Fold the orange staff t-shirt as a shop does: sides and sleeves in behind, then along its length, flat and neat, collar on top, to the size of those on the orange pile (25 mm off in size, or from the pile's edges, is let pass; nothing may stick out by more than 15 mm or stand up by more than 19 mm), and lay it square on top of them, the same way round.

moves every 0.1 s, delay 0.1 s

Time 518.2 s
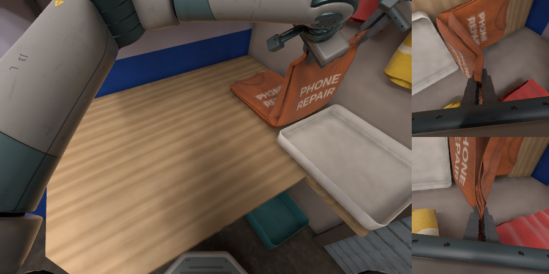C550 R617558395517581556457455578007e652528289 L575562375541567562456455578008e463520335 E500550

R492514514 L492514514e495510504
R491514515 L491514514e494510504
R491515515501500501500 L491515515e494511504
R491515515 L490516515
R491515516502500501500 L491516516501500500500
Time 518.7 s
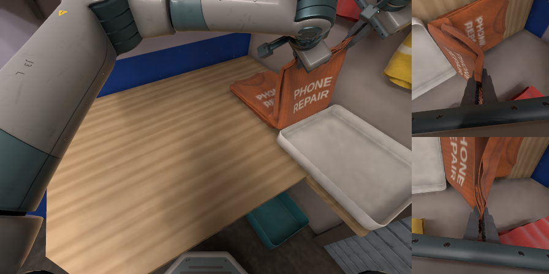C550 R614564400517581557457454578007e649530293 L573569380540567562457454578008e460523337 E500550

R491516516 L491516516
R491515516 L491515516
R491515515 L490515515501500501500
R491515515501500500500 L490515515
R491514515 L491514514
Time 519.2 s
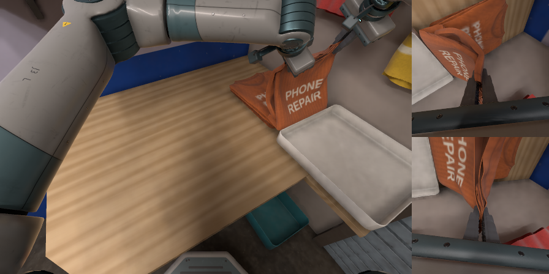C550 R611571407516580557457453577007e647532298 L569575387540567563457454577008e458528338 E500550

R492514515 L491515514
R491514515 L491515514
R491515515 L491515515501500501500
R491514515501500501500 L491514515
R492514514 L491514514
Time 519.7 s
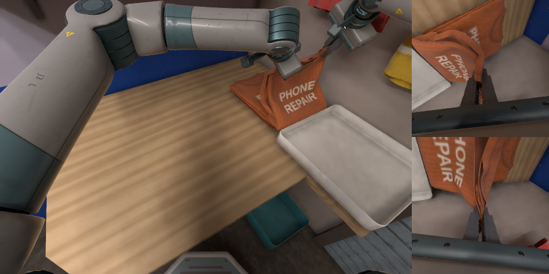C550 R608577413516580558457453577007e644535302 L567581393540567563457453577008e455533339 E500550

R492514514 L491513514
R493512513 L492512513501499500500
R492511512501500500500 L493511512
R493510510 L494510509
R494508508 L494508508e501506501
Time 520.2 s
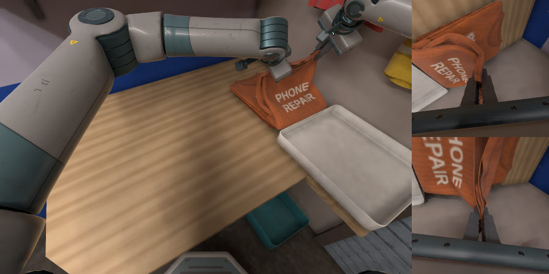C550 R606582418515580558457452577007e640537307 L564587398539567564457452577008e454537340 E500550

R496506506501500500500 L495506506e499502500
R496504504 L496504504e500501500
Le501502500
R498500501 L498500500
hold
